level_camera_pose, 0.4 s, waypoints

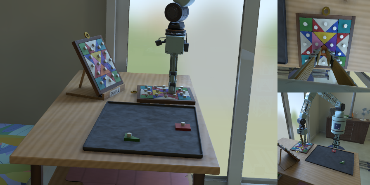R 173 490 2036, 0 100 0, 10 0 100, 25. Camera 1293, 1 25 97, 100 -4 0
R543622759500600500510500600025

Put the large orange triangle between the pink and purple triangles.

R544614759500600500510500600065
